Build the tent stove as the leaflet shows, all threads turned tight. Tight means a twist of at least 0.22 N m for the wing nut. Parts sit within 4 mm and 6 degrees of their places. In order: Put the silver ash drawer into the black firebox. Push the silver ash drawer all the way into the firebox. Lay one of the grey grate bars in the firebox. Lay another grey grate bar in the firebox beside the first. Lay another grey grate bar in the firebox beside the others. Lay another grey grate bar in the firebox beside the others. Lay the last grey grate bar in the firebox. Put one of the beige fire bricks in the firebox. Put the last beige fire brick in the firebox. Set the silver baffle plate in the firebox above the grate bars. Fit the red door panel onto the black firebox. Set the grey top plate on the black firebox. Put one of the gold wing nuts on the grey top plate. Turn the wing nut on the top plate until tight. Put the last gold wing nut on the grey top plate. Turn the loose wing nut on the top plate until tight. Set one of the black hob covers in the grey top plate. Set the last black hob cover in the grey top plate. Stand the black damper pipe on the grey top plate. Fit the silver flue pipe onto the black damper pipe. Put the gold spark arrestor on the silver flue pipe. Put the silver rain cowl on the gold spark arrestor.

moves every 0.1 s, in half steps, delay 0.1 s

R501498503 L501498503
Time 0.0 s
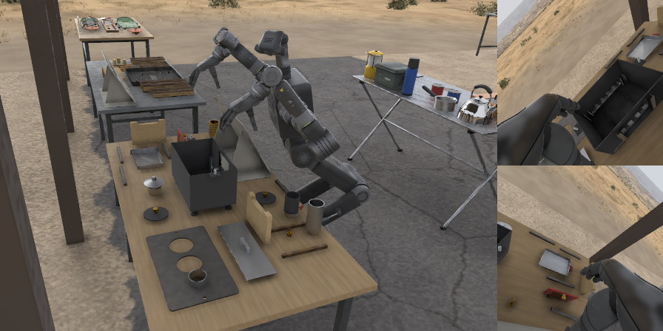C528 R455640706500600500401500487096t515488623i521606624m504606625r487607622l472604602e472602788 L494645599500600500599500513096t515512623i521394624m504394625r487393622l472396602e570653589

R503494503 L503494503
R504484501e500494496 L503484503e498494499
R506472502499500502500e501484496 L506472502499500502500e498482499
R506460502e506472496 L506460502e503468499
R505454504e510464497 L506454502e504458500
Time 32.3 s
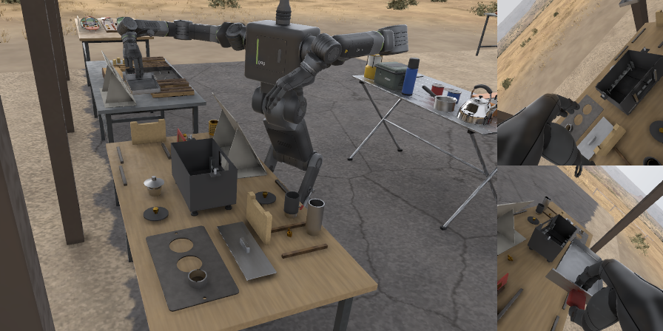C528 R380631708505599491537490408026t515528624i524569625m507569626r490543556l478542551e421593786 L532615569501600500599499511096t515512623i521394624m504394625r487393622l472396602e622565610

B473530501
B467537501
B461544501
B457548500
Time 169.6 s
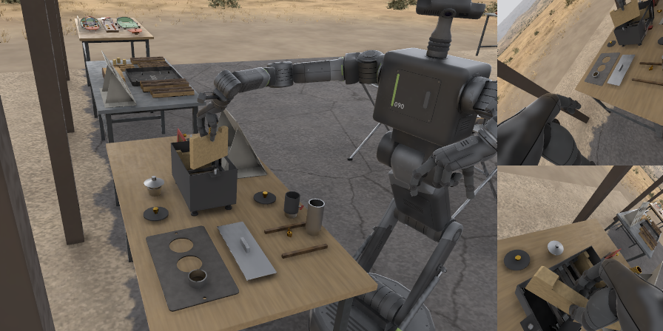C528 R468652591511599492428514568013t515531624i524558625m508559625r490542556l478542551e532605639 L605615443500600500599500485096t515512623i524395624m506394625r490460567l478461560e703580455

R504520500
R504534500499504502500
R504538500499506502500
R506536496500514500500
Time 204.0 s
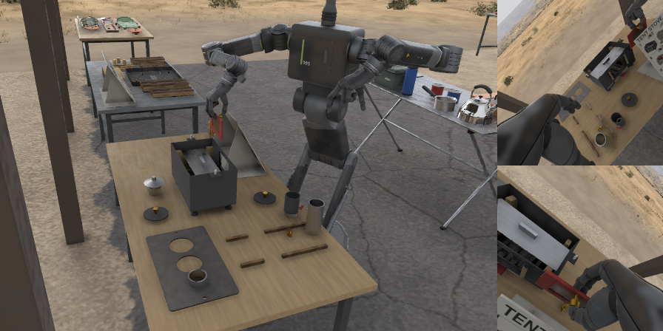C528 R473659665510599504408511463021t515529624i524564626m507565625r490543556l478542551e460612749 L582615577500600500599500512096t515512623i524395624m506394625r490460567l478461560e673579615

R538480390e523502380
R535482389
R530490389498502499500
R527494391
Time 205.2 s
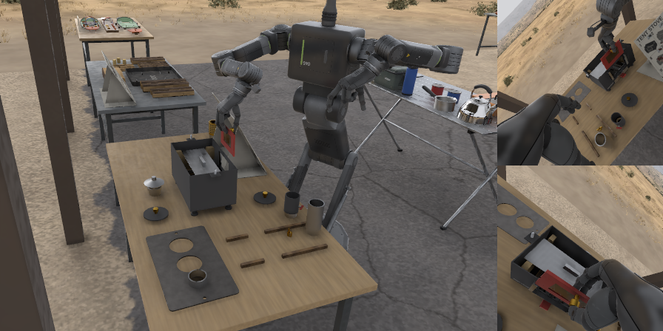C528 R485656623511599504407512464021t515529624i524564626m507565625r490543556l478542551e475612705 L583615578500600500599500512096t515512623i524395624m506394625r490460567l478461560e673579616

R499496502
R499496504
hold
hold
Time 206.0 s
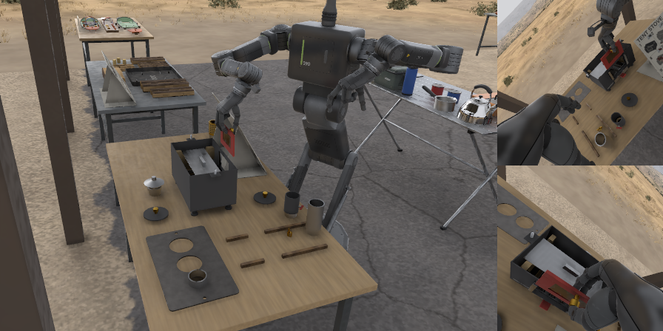C528 R485656623511599504407511464021t515529624i524564626m507565625r490543556l478542551e475612705 L583615577500600500599500512096t515512623i524395624m506394625r490460567l478461560e673579616

R495518502
R495518502499502502500e503502497
R493518502
R490516498
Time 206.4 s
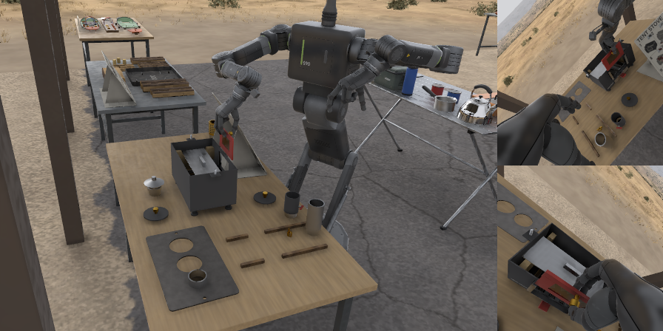C528 R484660623510599504407511465021t515529624i524564626m507565625r490543556l478542551e476614705 L583615577500600500599500512096t515512623i524395624m506394625r490460567l478461560e673579616

R494522500
R497530501
R499542504
R499550504499500502500
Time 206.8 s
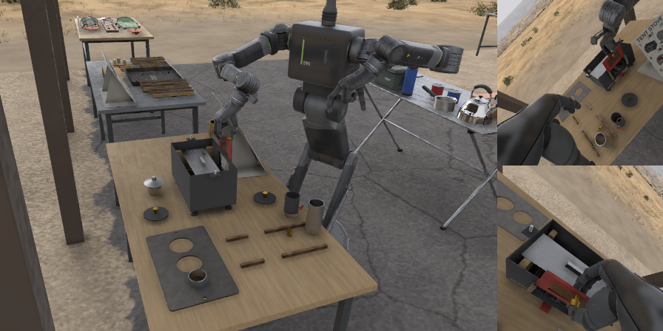C528 R483666622510599504407511465021t515529624i524564626m507565625r490543556l478542551e476615705 L583615577500600500599500512096t515512623i524395624m506394625r490460567l478461560e673579616

R499552504
R499544502
R499526502
hold
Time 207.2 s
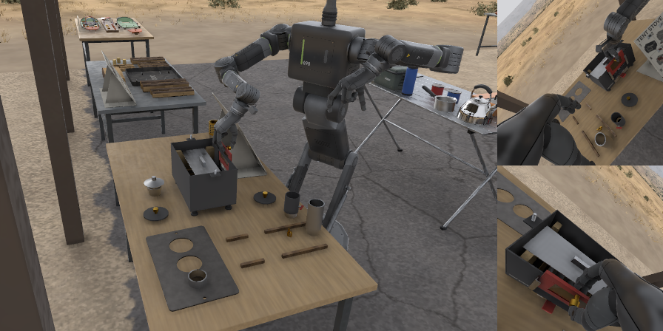C528 R483676622509599505407510465021t515529624i524564626m507565625r490543556l478542551e478620705 L583615577500600500599500512096t515512623i524395624m506394625r490460567l478461560e673579616

R499498504t504525491m498488495
hold
hold
R496498500t502513497i499493498m500494498
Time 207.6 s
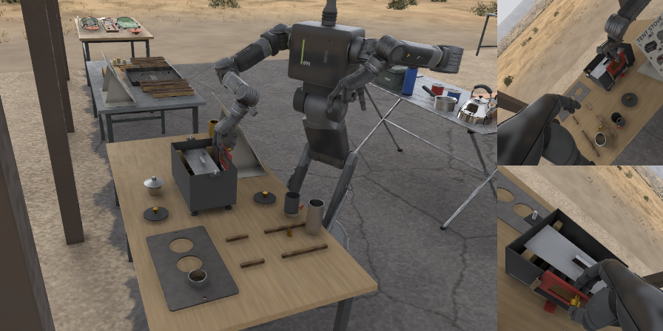C528 R483677622509599504407510465021t515529624i524564626m506565625r490543556l478542551e479621706 L583615577500600500599500512096t515512623i524395624m506394625r490460567l478461560e673579616

R494500500500500500500t501500500i501500500m501500500
R496506500t500499500i500501500m501501500
R497512501t500500499i500502500m501503500
R499518502t500500499i500503500m500503500
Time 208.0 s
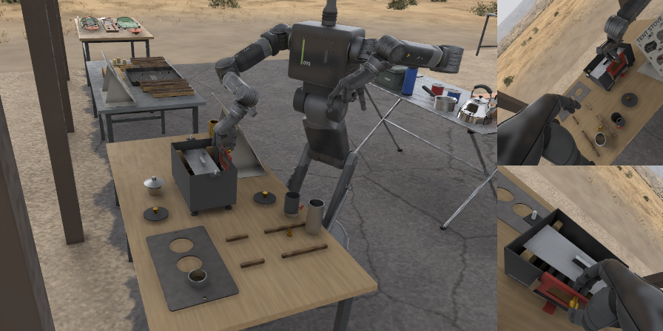C528 R482678622509599504407510465024t515525625i524564626m507565625r490543556l478542551e479621706 L583615577500600500599500512096t515512623i524395624m506394625r490460567l478461560e673579615

R501518503t500498500i500504500m500503500e503504499
R500516504r500499502l500499501e501502498
R500514504l500499502
R500514504i500501500m500501500
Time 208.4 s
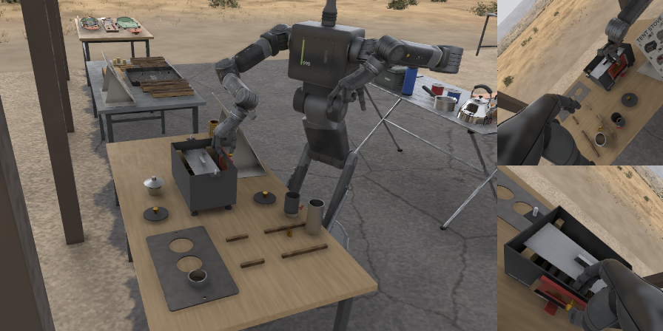C528 R482680622509599504407510465028t515525624i524568626m507568625r490542557l478542552e479622705 L583615578500600500599500512096t515512623i524395624m506394625r490460567l478461560e673579615

Rt501498500r500500501
Rr500500501
Rt501498501
hold
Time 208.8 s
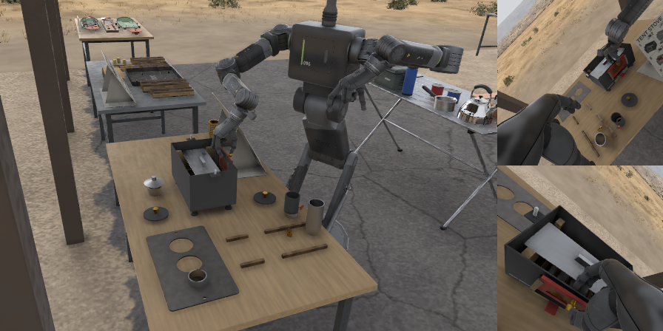C528 R482681622509599504407510465030t514524624i524569626m507569625r490542558l478541553e479622705 L583615578500600500599500512096t515512623i524395624m506394625r490460567l478461560e673579615

R500508506
R502500507
R503484508
R502466505
R501452503r500500501l501500501
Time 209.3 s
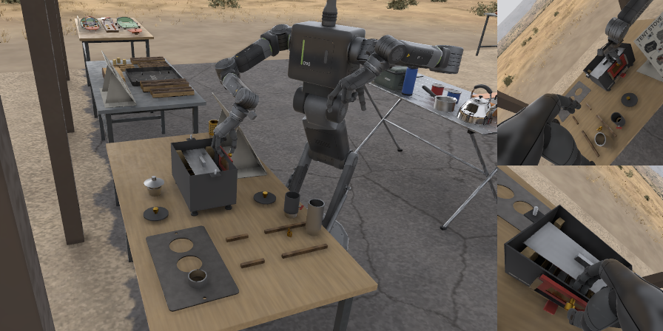C528 R483680622510599505407511465031t515523625i524569626m507569625r490542559l478541553e479622705 L583615577500600500599500512096t515512623i524395624m506394625r490460567l478461560e673579615

R501452503t500501500r500500503
R501462503t500502500r500500504l501498503
Rl501498503
Rr500500502l500500503
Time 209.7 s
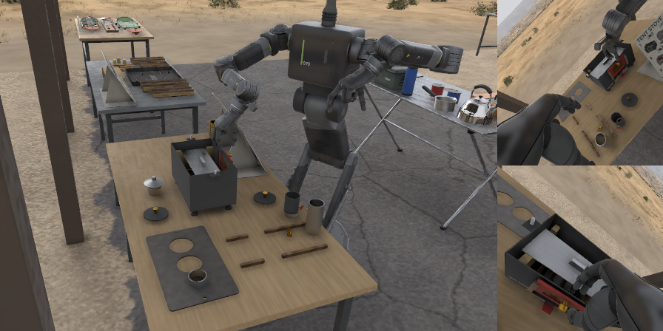C528 R483672622509599504407510465030t515524625i524569626m507569625r490541561l479541555e477619705 L583615577500600500599500512096t515512623i524395624m506394625r490460567l478461560e673579615

Rr500500502l500500503
Rr500500502l500500502
hold
Rr500499501l500500501 L501496503
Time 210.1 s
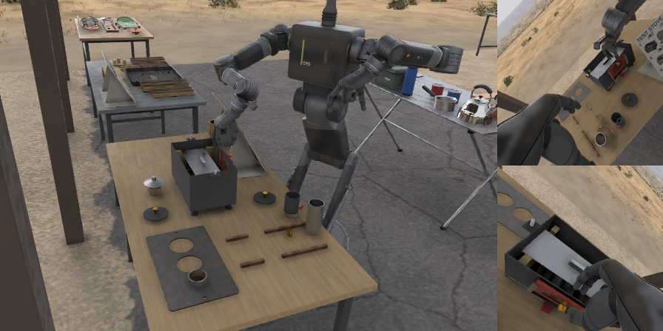C528 R483671622509599505407510465029t515525625i524569626m507569625r490541565l478540559e477618705 L583615577500600500599500512096t515512623i524395624m506394625r490460567l478461560e673579615

Rr500499501 L506496502
L511494498498498499500
L517492496496496499500
L522490493497494497500e512494509
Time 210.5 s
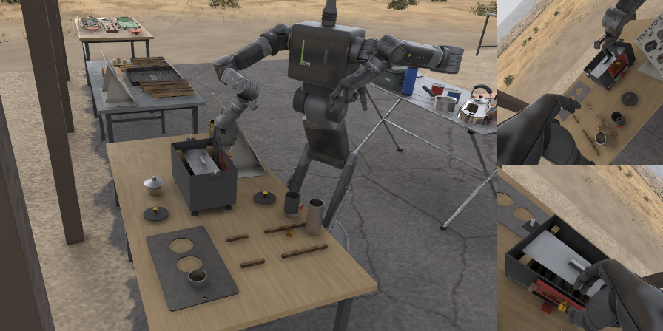C528 R483671622509599505407510465029t515525625i524569626m507569625r490540566l478540559e477618705 L584614577500600500599500513096t515512623i524395624m506394625r490460567l478461560e673580616

L529490492497492497500e516492513
L534488490497492497500e516492513
L541488488496490499500e523498518
L546488486496490499500e521498517
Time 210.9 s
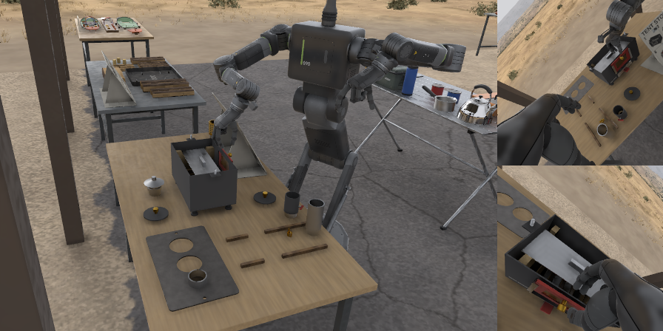C528 R483671622509599505407510465029t515525625i524569626m507569625r490540566l478540559e477618705 L590613575502600498598498518096t515512623i524395624m506394625r490460567l478461560e676579618

L550490487497488497500e526502521
L552490488497488497500e524502520
L551492490497486497500e526508521
L553494491498486499500e529514524
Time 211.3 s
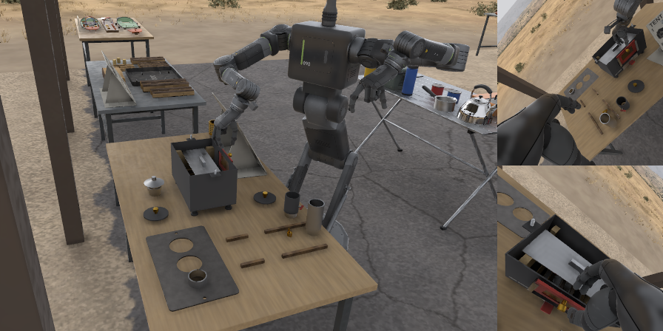C528 R483671622509599505407510465029t515525625i524569626m507569625r490540566l478540559e477618705 L600611571504600496597497526096t515512623i524395624m506394625r490460567l478461560e681579622

L552498492500488500500e524518520
L552500494502488501500e524526520
L546504497502488501500e521528519
L541508499503488503500e519532518
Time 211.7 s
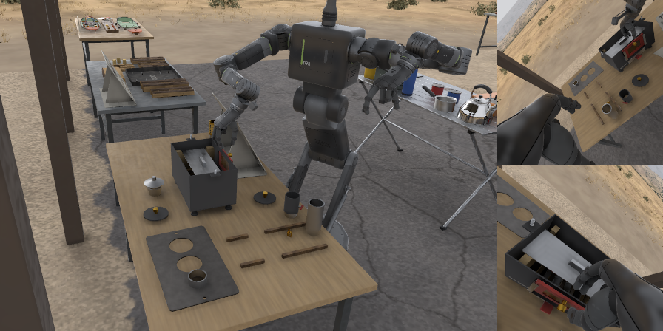C528 R483671622509599505407510465029t515525625i524569626m507569625r490540566l478540559e477618705 L610611569504600497594497534096t515512623i524395624m506394625r490460567l478461560e686582626

L533512502503492503500
L526516504505494504500
L517518507505496504500e509532510
Re501504498 L506518507506496507500e499548502
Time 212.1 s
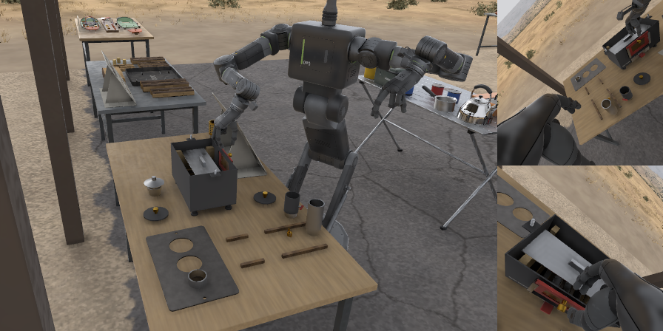C528 R483671622509599505407510465029t515525625i524569626m507569625r490540566l478540559e478618705 L616615569501600500592499539096t515512623i524395624m506394625r490460567l478461560e690589629

L496518509507500505500e493552495
L486516509506502507500e484558487
L470524512506506507500e479558483
L459522512504508506500e472554478
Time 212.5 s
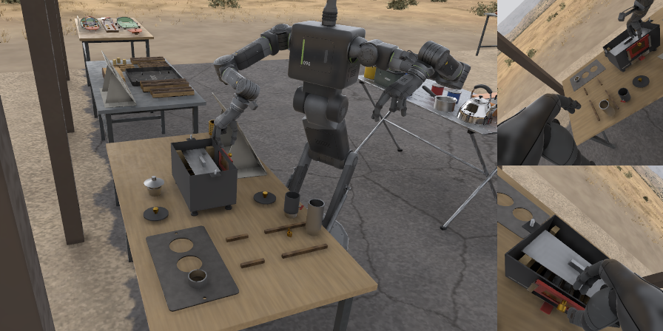C528 R483671622509599504407510465029t515525625i524569626m507569625r490540566l478540559e478618705 L616618571498600503592501540096t515512623i524395624m506394625r490460567l478461560e690596630

L459510512503510503500e472538478
L456504513503510503500e470534478
L452500513501510503500e467524474
L450498513500512500500e465520474
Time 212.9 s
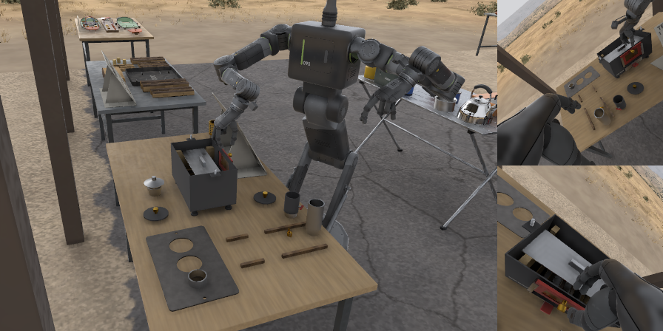C528 R483671622509599505407510465029t515525625i524569626m507569625r490540566l478540559e478619705 L608621572495600506594502534096t515512623i524395624m506394625r490460567l478461560e684604625

L450494513498512499500e463514473
L449490515498512499500e463506473
L451488515498512499500e466504476
L456484515496512499500e466502476
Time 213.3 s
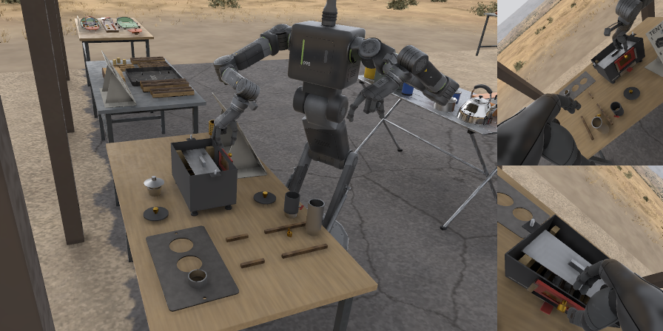C528 R483671622509599505407510465029t515525625i524569626m507569625r490540566l478540559e477618705 L598620574496600506596502526096t515512623i524395624m506394625r490460567l478461560e677607620

L458484514494512498500e466498476
L461484513494510498500e471496480
L465484512494510498500e476496484
L470484512496508499500e478492485
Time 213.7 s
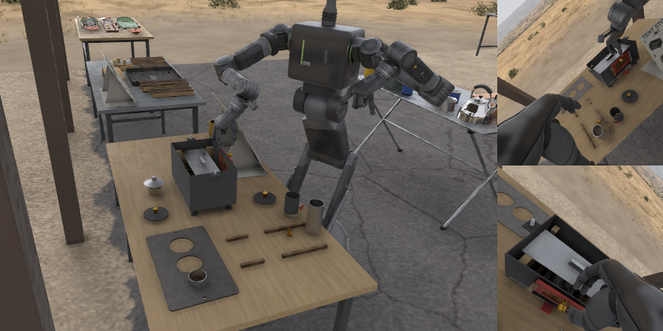C528 R483671622509599505407510465029t515525625i524569626m507569625r490540566l478540559e478619705 L590618576498600503598501519096t515512623i524395624m506394625r490460567l478461560e671607615

L477486510496508499500e483496489
L481488510496506499500e485494490
L486490508e488498493
L489494506498502499500e491496495
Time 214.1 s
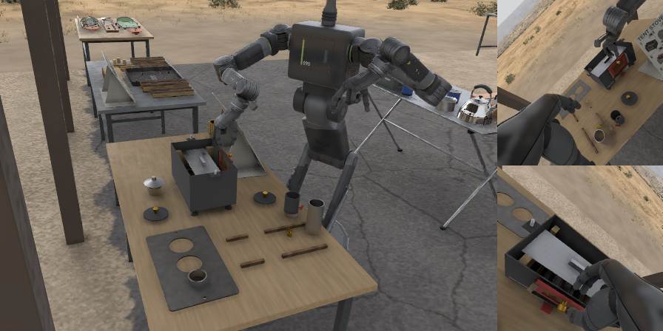C528 R483671622509599505407510465029t515525625i524569626m507569625r490540566l478540559e478618705 L586616577500600501599500514096t515512623i524395624m506394625r490460567l478461560e667606613

L494494504
hold
hold
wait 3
L500496506
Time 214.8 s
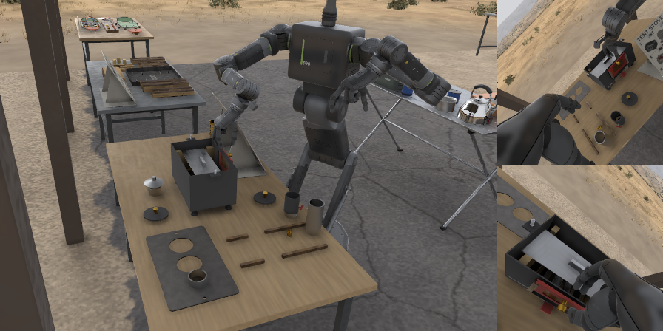C528 R483671622509599505407510465029t515525625i524569626m507569625r490540566l478540559e478619705 L585615577500600500599500513096t515512623i524395624m506394625r490460567l478461560e666605612

hold
hold
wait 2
Rt500496500i499505501m499496498
Rt499485501i497517502m498483486
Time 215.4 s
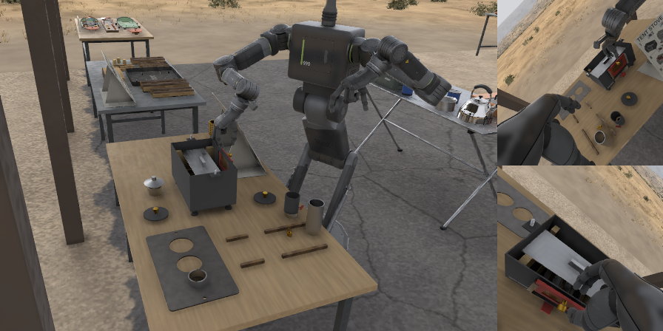C528 R483671622509599505407510465030t515525625i524569626m507569625r490540566l478540559e478619705 L585615578500600500599500513096t515512623i524395624m506394625r490460567l478461560e666605612

Rt499473500i496528500m499477470
Rt500470498i493528497m501482460
Rt501478497i494518496m501493467
Rm501498484
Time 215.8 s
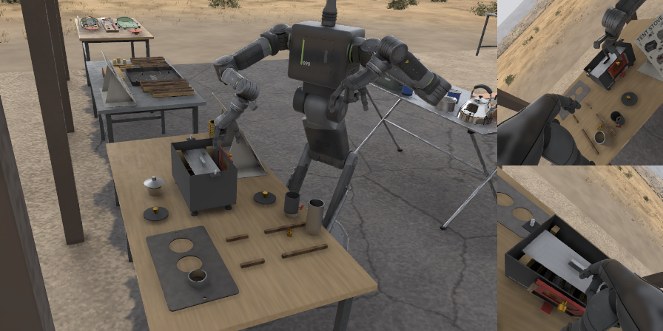C528 R483671622509599505407510465063t515495625i518601625m506544586r490540566l478540559e478619705 L585615578500600500599500513096t515512623i524395624m506394625r490460567l478461560e666605612

Rm500499494
Rm500500497
hold
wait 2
R501478503
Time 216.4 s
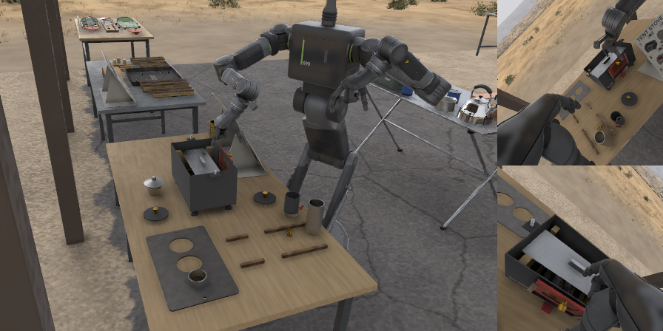C528 R483671622509599505407510465072t515488623i516605624m506544575r490540566l478540559e478619705 L585615578500600500599500513096t515512623i524395624m506394625r490460567l478461560e666605612

R501458503e493476497
R499444502
R499450504
R499466504
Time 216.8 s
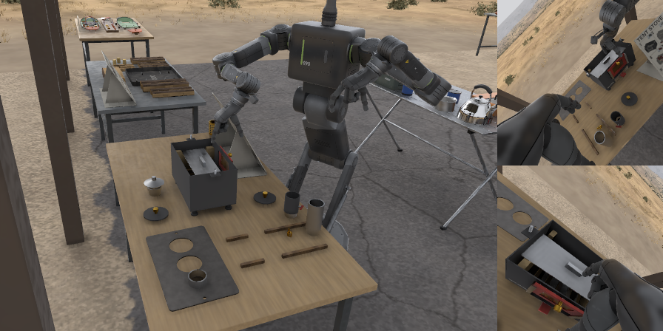C528 R483664622509599505407510465072t515488623i516605624m506544574r490540566l478540559e476615705 L585615578500600500599500513096t515512623i524395624m506394625r490460567l478461560e666605612

hold
hold
hold
hold
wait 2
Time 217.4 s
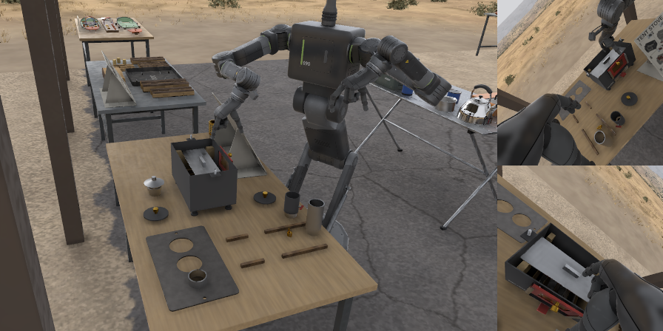C528 R483661622509599505407510465072t515488623i516605624m506544574r490540566l478540559e476613705 L585615578500600500599500513096t515512623i524395624m506394625r490460567l478461560e666605612

hold
B502502499
B507506497
B514511495
B521516492
L498502495 B528522490
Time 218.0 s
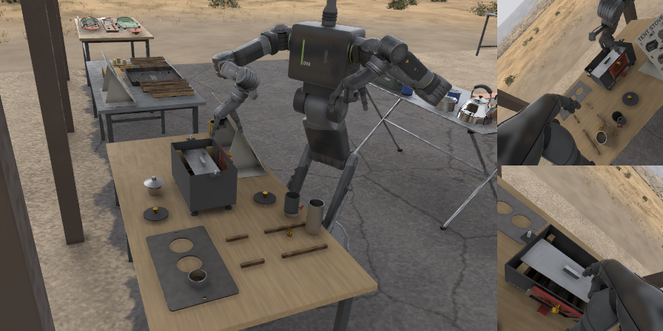C528 R482661621509599504407510466072t515488623i516605624m506544574r490540566l478540559e476613702 L584614576500600500599500513096t515512623i524395624m506394625r490460567l478461560e665605608

B534527488
B540531486
B545535483
B548538482
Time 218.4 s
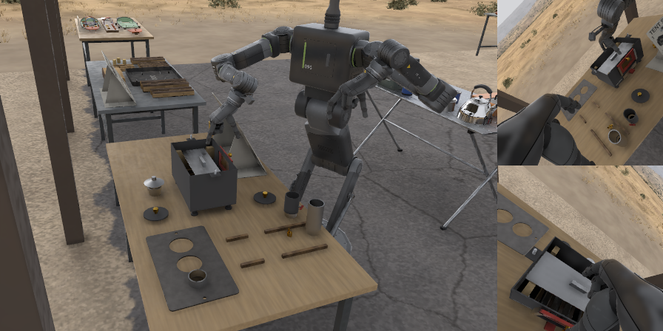C528 R479661606509599504406510469072t515488623i516605624m506544574r490540566l478540559e475613689 L579615558500600500600500509096t515512623i524395624m506394625r490460567l478461560e662605589

B552541480
B555542480
B558544478
B558544479
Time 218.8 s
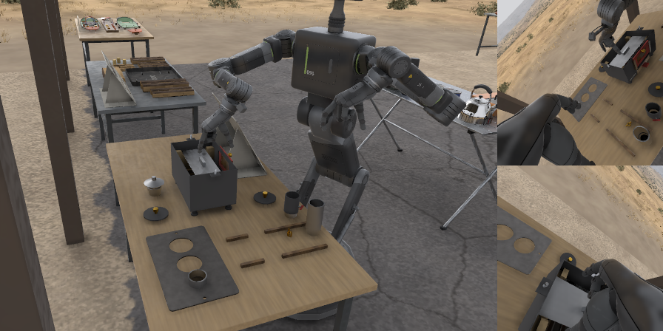C528 R473661586509599504404510474072t515488623i516605624m506544574r490540566l478540559e474613668 L570615532500600500600500504096t515512623i524395624m506394625r490460567l478461560e654605557

B559546478
B558545479
B557544479
B555542480
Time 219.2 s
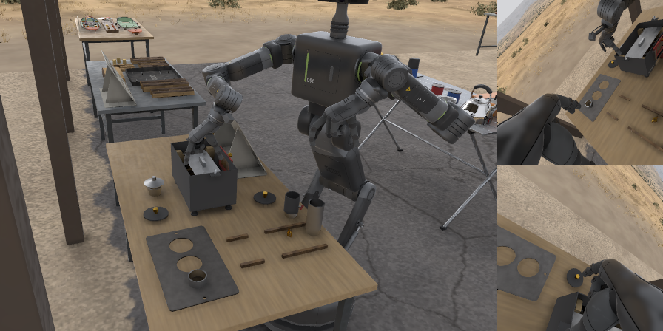C528 R464661562510599503403510480072t515488623i516605624m506544574r490540566l478540559e470613644 L557615502500600500600500497096t515512623i524395624m506394625r490460567l478461560e643605523

B551540481
B549538482
B544534483
B538530485
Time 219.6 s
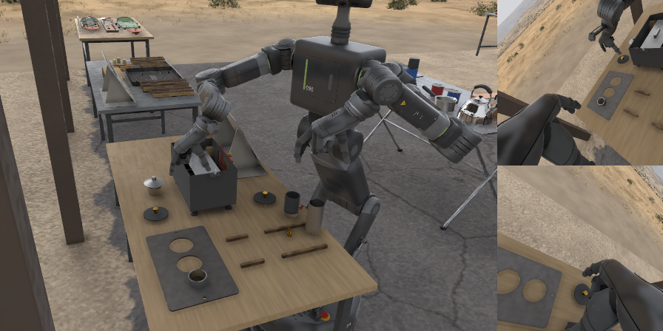C528 R455661541510599503402510486072t515488623i516605624m506544574r490540566l478540559e466613624 L545615476500600500600500492096t515512623i524395624m506394625r490460567l478461560e632605492

B532526488
B527521490
B521516492
B514510495
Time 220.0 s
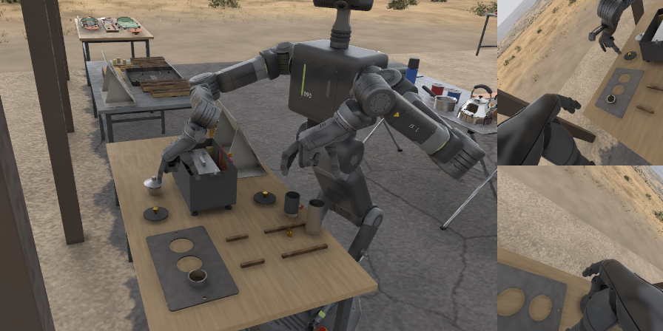C528 R449661528510599502401510489072t515488623i516605624m506544574r490540566l478540559e462613610 L536615460500600500599500488096t515512623i524395624m506394625r490460567l478461560e624605473

B507505498
hold
hold
hold
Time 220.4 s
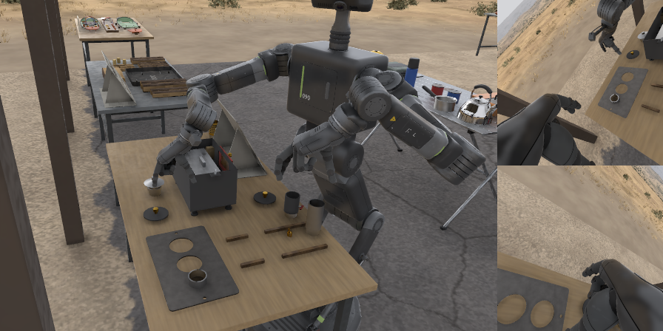C528 R447661525510599502401510490072t515488623i516605624m506544574r490540566l478540559e461613607 L533615456500600500599500487096t515512623i524395624m506394625r490460567l478461560e621605468

hold
hold
hold
hold
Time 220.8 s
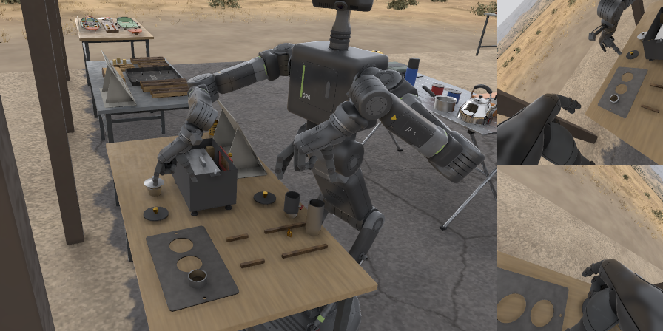C528 R447661525510599502401510490072t515488623i516605624m506544574r490540566l478540559e462613606 L534615456500600500599500487096t515512623i524395624m506394625r490460567l478461560e621605468

hold
hold
hold
hold
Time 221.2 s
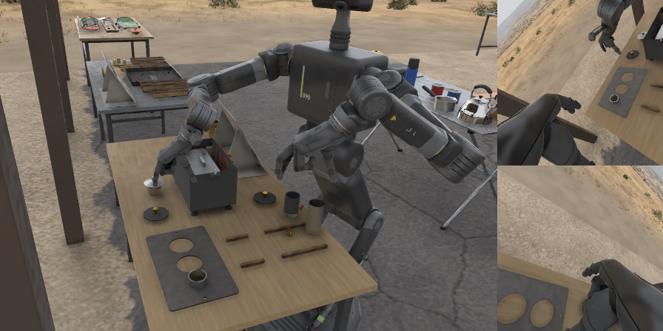C528 R447661525510599502401510490072t515488623i516605624m506544574r490540566l478540559e461613607 L534615456500600500599500487096t515512623i524395624m506394625r490460567l478461560e621605468

hold
hold
hold
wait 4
R502510501501486503500t500509502i500490502 L480526514500496500500t500496501i500507501m500504500
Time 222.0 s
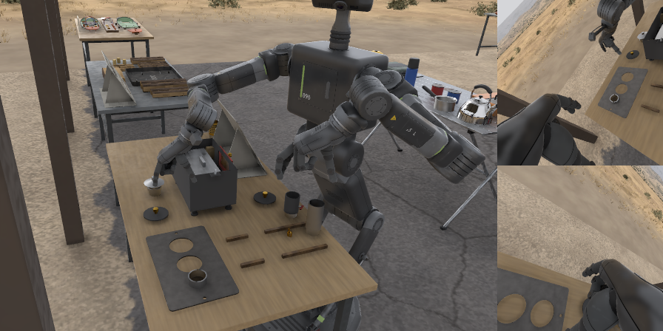C528 R447661525510599502401510490072t515488623i516605624m506544574r490540566l478540559e462613606 L534615456500600500599500487096t515512623i524395624m506394625r490460567l478461560e621605468

R505524498500474504500t500515502i500484501 L459556523500490500500t500491501i500512501m500509500
R506536496502464507500t500515499i500484495 L441582531500486500500t500489501i500513500m500512500
R506536496500462506500t500511494i500487488 L438584532500486500500t500492500i500504500m500511500
R508538497500458506500t500510488i501488484 L438586534500486500500t500495500i500503500m500505500
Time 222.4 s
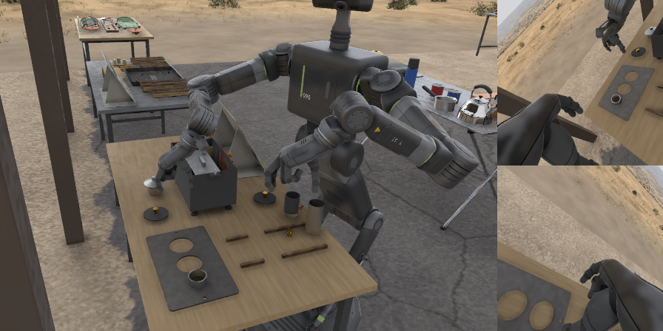C528 R447666524506600504404507473046t515504624i516586621m506544574r490540566l478540559e461615608 L526626459500600500600500494081t515502624i524408625m506405625r490460567l478461560e619609468

R508538497500458506500t501510485i501490489 L438588534498486499500t500496500i500503500
R508538497502460507500t501510488i500497495 L438588534497486501500t500484501i499509501m500506500r500500497l501500498
R506536496501460509500t500505494i500498499e499508514 L438586534499486502500t500494500i500502500m500503500r500500499l501500499
R506538496501460509500t500503498i500498500e498506516 L438586532499484502500t500502500i500498500m501500500
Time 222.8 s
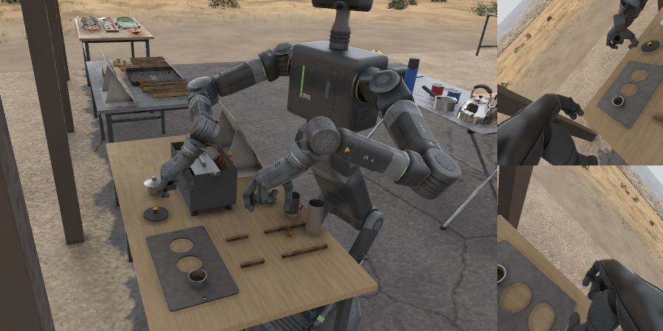C528 R449674523500600506415504448028t517517608i516576608m506544574r490540566l478540559e461618612 L513644465500600500600500503064t515491625i523414626m506411625r490460565l479461559e612618470

R508538497500460506500t500502499i500498499 L438586532500484500500r500500501l500500501
R508538497500460506500t500507498i501495498m500500498r500500499l501500499 L438586532498486499500m500499500
R506538496500460506500t500501500i500498500m500500499r500500501l501500500 L436586533498486499500i500499500
R505538498502460507500t500504499i501495499m500500498r500500499l500500499 L438586534497486501500
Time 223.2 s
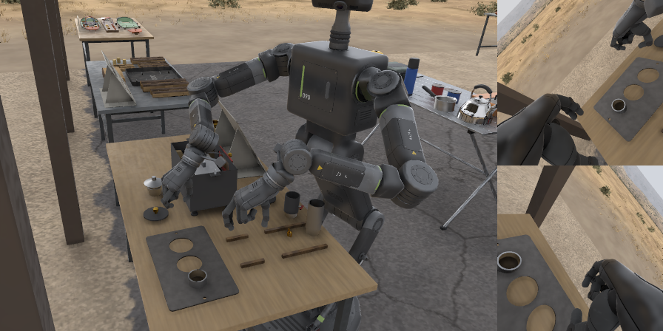C528 R450682522494600506432500427021t516522606i517572607m506544573r490540565l479540559e461620615 L501661471501600500599499513071t515496625i524410626m506410625r490460566l479461560e602627473

R507538498502460507500t500498501i499502501m500500501r500500501l500500501 L436588533499484502500
R507538498502460507500 L438588532499484502500
R508538497500460506500 L438586532499484502500
R506538496500460506500i500501500e500500500 L438586532500486500500
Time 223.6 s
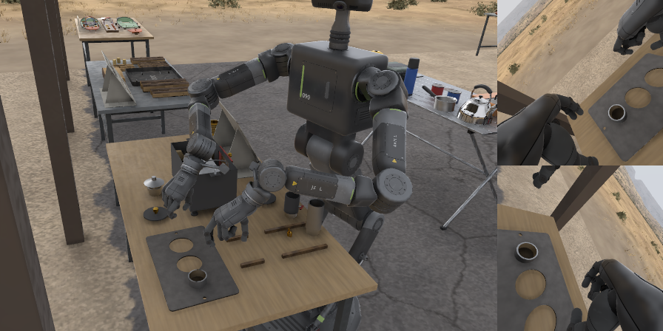C528 R450690521487599505454498411023t516521607i517573608m506544574r490540566l479539560e461622617 L488678476500600500597500524071t515496625i524410626m506410625r490460566l479461560e591637480

R506538496500460506500 L438586532500486500500
R506536496500460506500 L437584529497486501500
R510538495502460507500 L438586532497486501500
R510538497502460507500 L444578528497486501500
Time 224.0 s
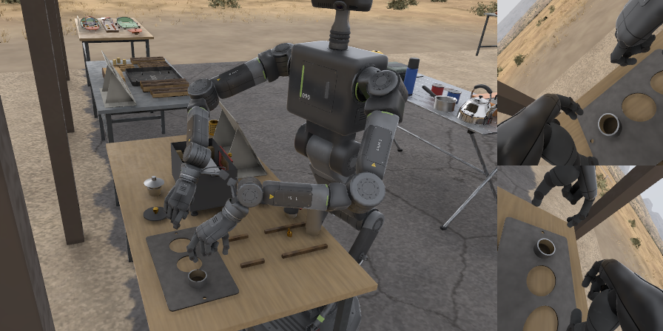C528 R451698520482598501480497402023t516520607i517573608m506544574r490540566l479539560e461622617 L476696482501600500595499532072t515496625i524410626m506410625r490460566l479461560e579644489

R508538497502460507500 L452568524499488502500
R507538498502460507500 L471542514499492502500
R508538497500460506500 L489516506
R508536497500460506500e504482461
